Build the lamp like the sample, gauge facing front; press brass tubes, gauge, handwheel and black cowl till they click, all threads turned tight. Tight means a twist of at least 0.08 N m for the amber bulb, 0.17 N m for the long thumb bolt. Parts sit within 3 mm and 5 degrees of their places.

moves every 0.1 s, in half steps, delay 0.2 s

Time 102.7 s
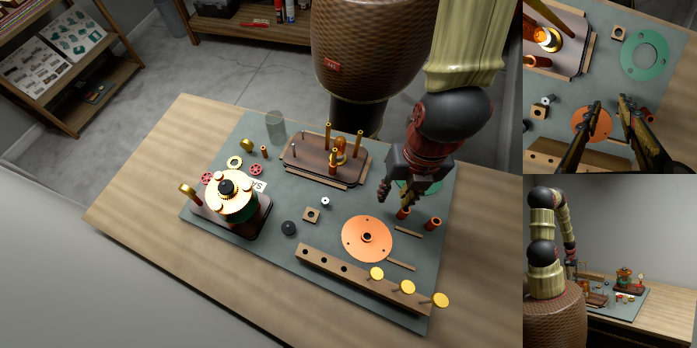C559 R552644309500600500599500488036e556492375

R512484493
R526472481
R534480475
R533500478
R521512485
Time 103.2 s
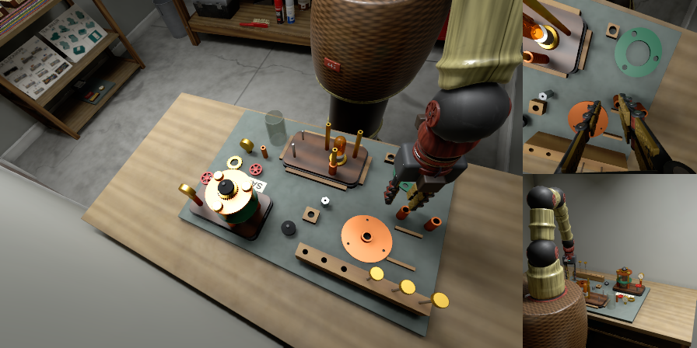C559 R555641306500600500599500488036e558492375

R507516496
hold
R498500504499500498500
hold
hold
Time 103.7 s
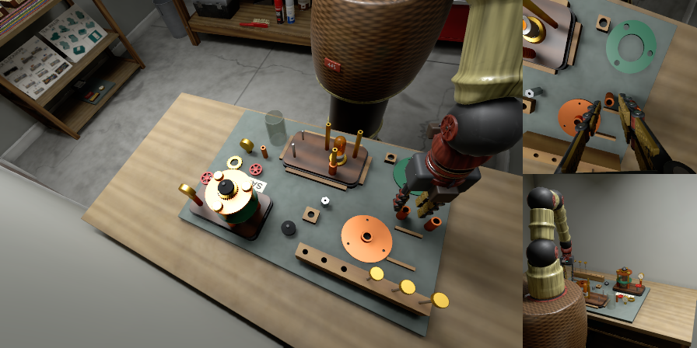C559 R559644303500600500599500488036e560495372

R500510503
R500522503
R499528506
R498526504
R499522506
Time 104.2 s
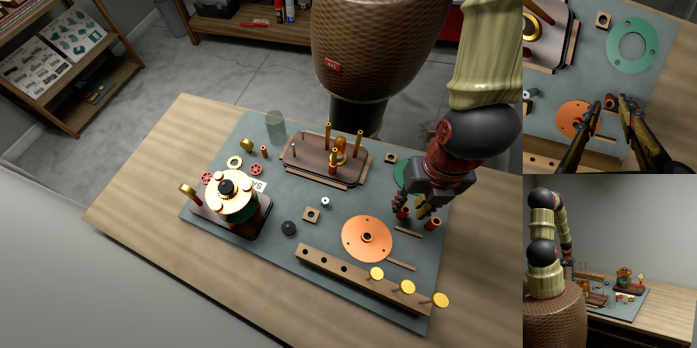C559 R559648303500600500599500488036e560497371

R500514503
hold
R500498503
hold
hold
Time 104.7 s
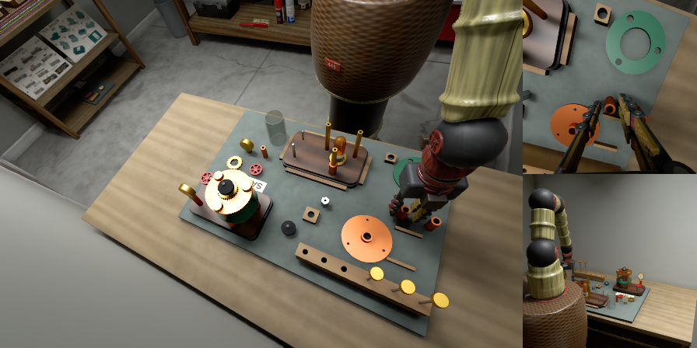C559 R559652303500600500599500488036e560501369

R500496503500500500476
hold
hold
hold
hold
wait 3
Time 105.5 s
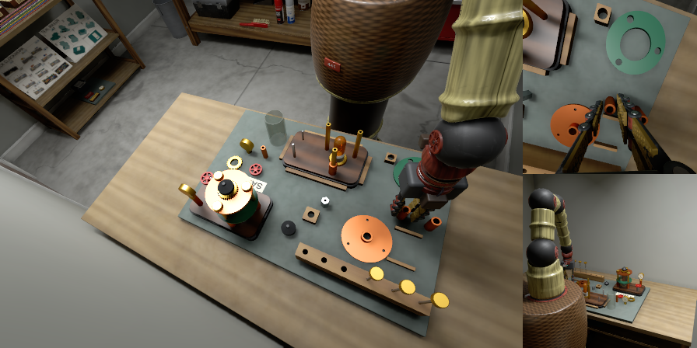C559 R559653303500600500599500488025e560501369

hold
R501496502500500500492
R500490503
R501466504
R498438507
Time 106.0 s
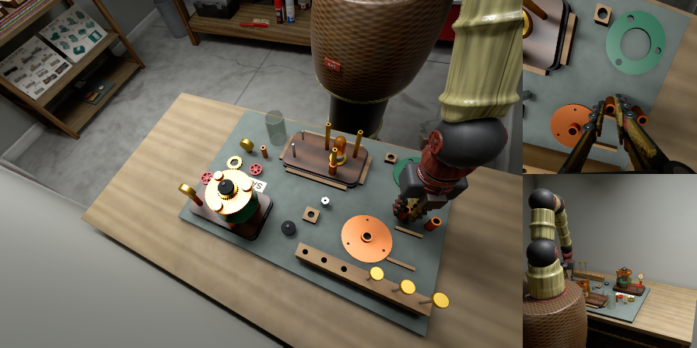C559 R559653303500600500599500488018e560501369

R491422520500490500500e496454532
R485422536500478500500e495454544
R481430549500468500500
R477438553500464500500
R476448559503462500500
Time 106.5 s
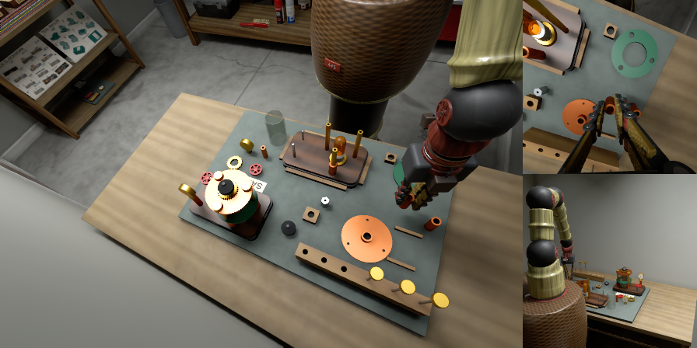C559 R557638307500600499600500496018e559490377

R473454561503462500500
R473458564500460503500
R472460567495460507500
R472460570496462508500
R471462568496462508500
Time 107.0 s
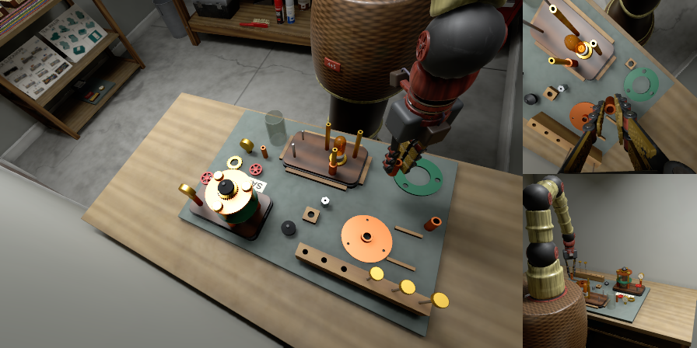C559 R551625322500600499595500531018e556477392

R470464567498462510500
R470468567498464510500
R473470561498466510500
R476476556498472510500
R484492537495484509500
